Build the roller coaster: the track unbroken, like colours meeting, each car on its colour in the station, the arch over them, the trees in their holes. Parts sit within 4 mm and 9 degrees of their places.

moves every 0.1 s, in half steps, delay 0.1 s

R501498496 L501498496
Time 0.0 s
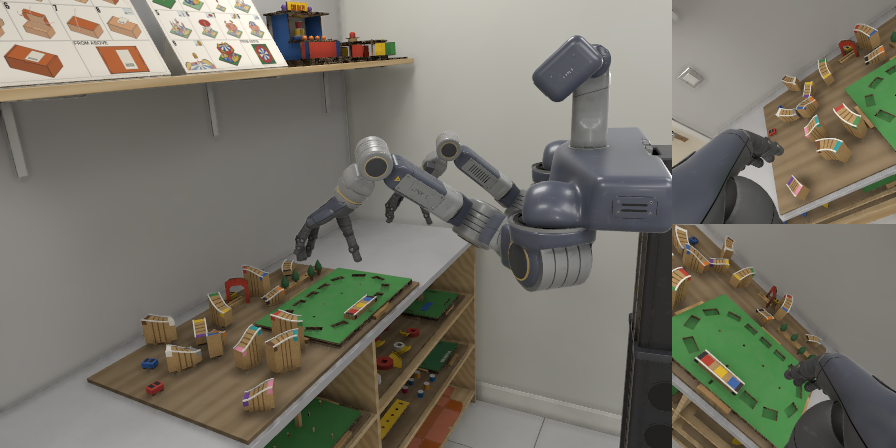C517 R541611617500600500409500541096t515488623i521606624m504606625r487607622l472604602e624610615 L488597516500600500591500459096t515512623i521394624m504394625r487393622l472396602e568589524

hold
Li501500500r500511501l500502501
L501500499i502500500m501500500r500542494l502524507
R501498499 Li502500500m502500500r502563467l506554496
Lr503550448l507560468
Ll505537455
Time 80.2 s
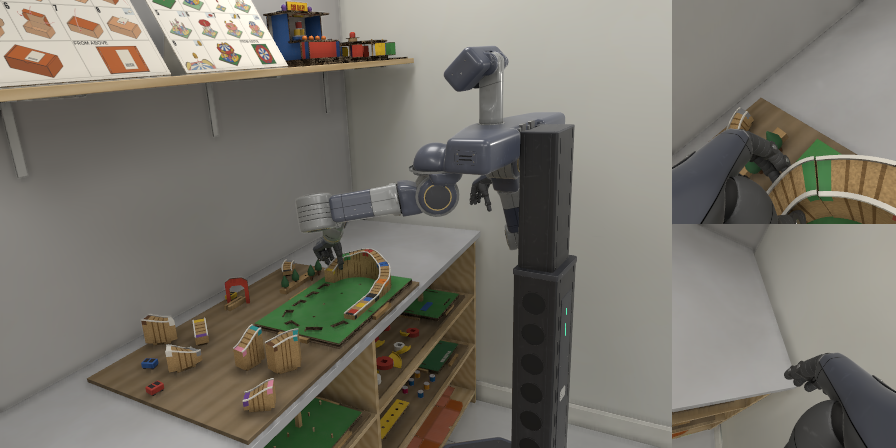C517 R625640746500600500471500596096t515488623i521606624m504606625r487607622l472604602e640649675 L485663675518597514559500419034t516479625i524430626m506430625r490457556l478458551e478589572

Lt500503500i500497500m500497500
Lt500503500i500497500m500496500
Li500497500m500497500r500500501
Lt499500500i500497500r500501502l500501504
L500496497t500502500i499496500m500497500r500502506l500501503
L501480499i499496500m500497500r500501504l500502506
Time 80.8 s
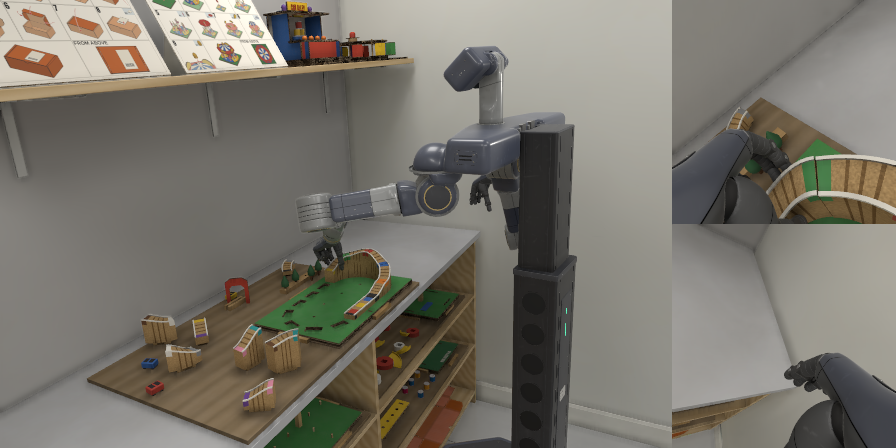C517 R625640746500600500471500596096t515488623i521606624m504606625r487607622l472604602e640649675 L485663675518597514559500419041t516482625i524426626m506426625r490457557l478459552e478589572

L503462497t500502500m500497500r500503504e497470497
L503442497r500502504l501501504e497460495
Re500500503 L500428497e498454493
L500434497e500460492
L501452499r500499501e501472499
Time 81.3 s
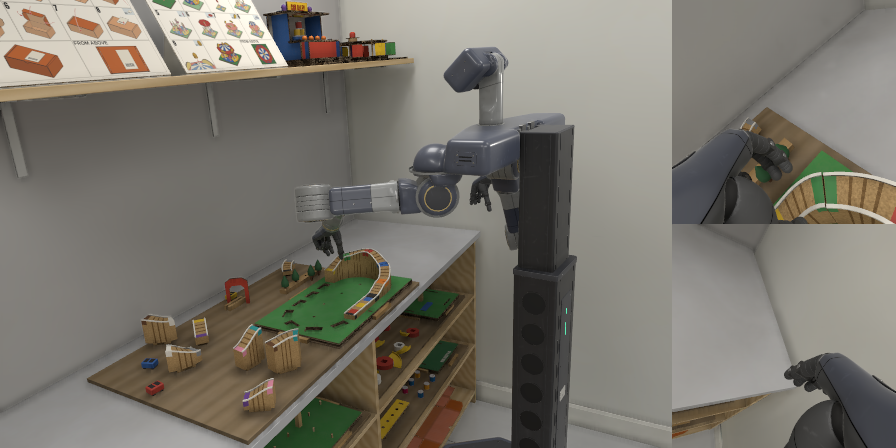C517 R625640746501600500471500596096t515488623i521606624m504606625r487607622l472604602e640649675 L485649675518597514559501419047t515484625i523422626m506422625r490461564l479461559e478579570

Re501502501 L501476499r500499501e500486500
L501492499r500499501
Lr500500501
hold
B500501500
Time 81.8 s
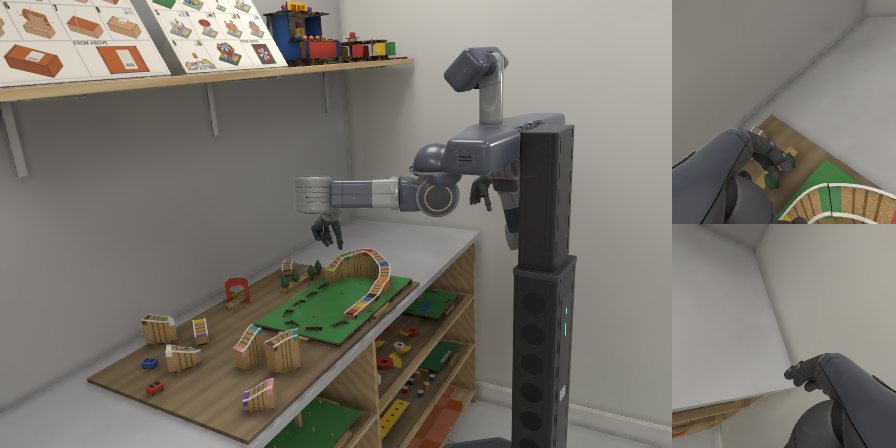C517 R625640746501600500471500596096t515488623i521606624m504606625r487607622l472604602e640649675 L485645675518597514559500419047t515484625i523422626m506422625r490460565l479461559e478577570

B498509500
B496523499
B493538499
B492548499
B491551499
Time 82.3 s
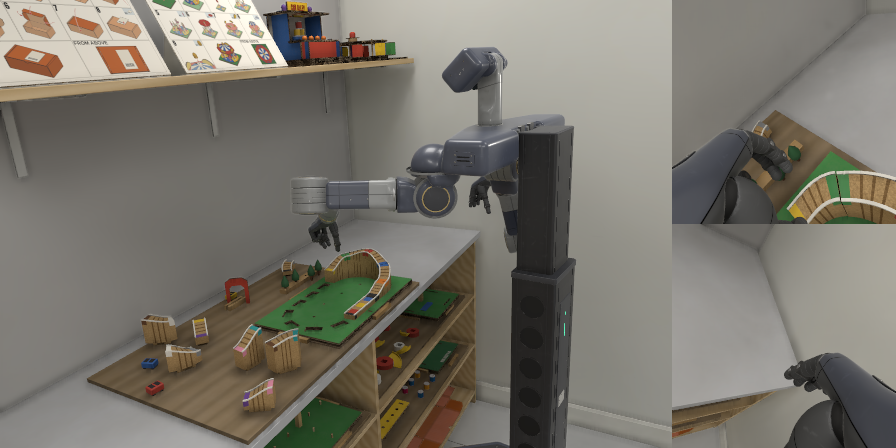C517 R620641736500600500471500596096t515488623i521606624m504606625r487607622l472604602e633649662 L480645665518597513559500419047t515484625i523422626m506422625r490460566l479461559e471577556

B492546499
B494534500
B497518500
hold
hold
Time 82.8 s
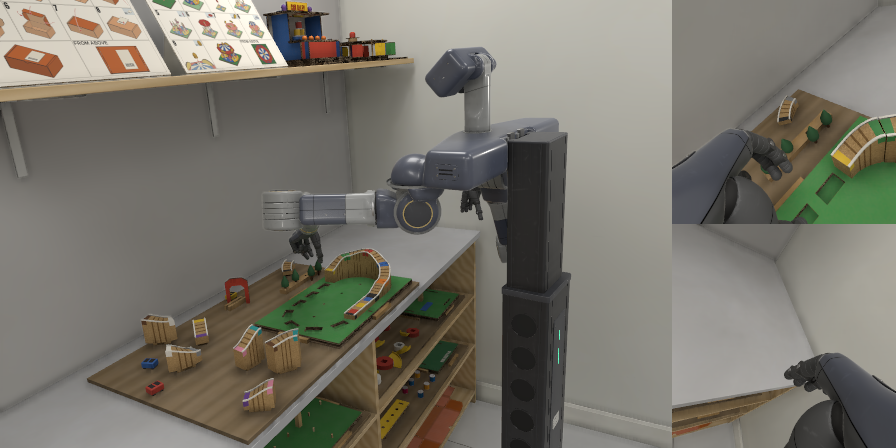C517 R610639717501600501472500596096t515488623i521606624m504606625r487607622l472604602e626649648 L469645647519597514559501419047t515484625i523422626m506422625r490460566l479461559e463577544

hold
hold
hold
hold
hold
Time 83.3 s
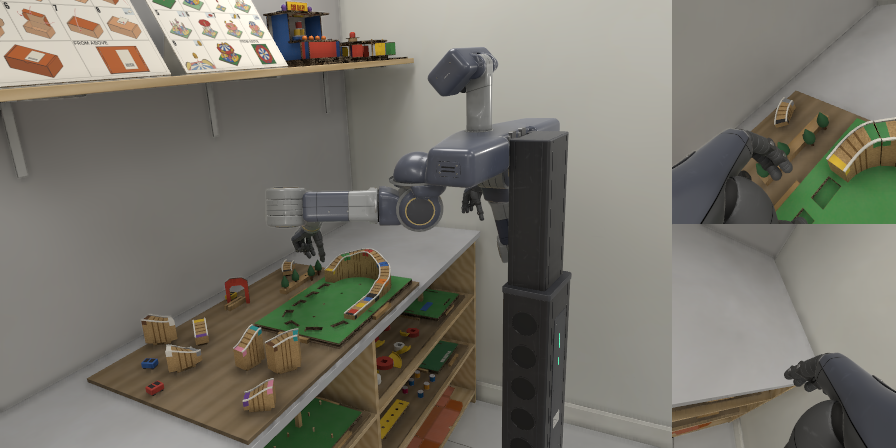C517 R611640719500600500472500596096t515488623i521606624m504606625r487607622l472604602e626649649 L470645649518597514559500419047t515484625i523422626m506422625r490460566l479461559e463577544

hold
hold
hold
L489500488500496500500t500503500i500497500m500497500
L476502479501492499500
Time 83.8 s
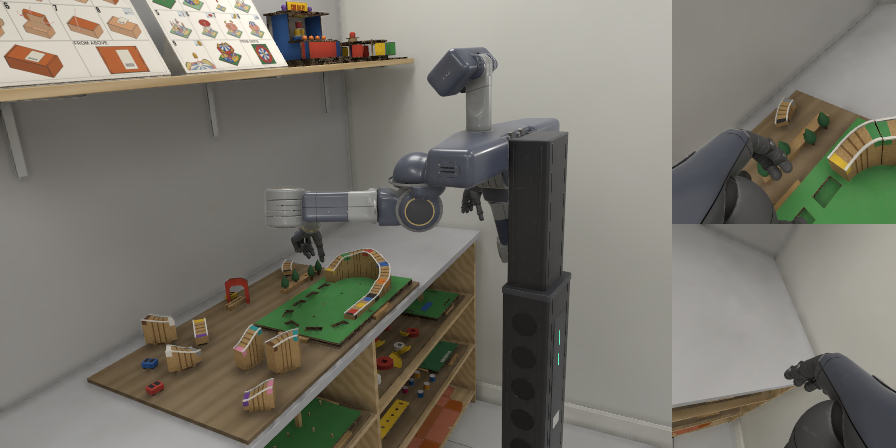C517 R611640719500600500472500596096t515488623i521606624m504606625r487607622l472604602e626649648 L470645649518597513559500419047t515484625i523422626m506422625r490460566l479461559e463577544

L463504467501488499500
L450504457503484497500e502502459
L435506447504476496500e504502447
L426508439504468496500e506508449
L426510436503466497500e507510453
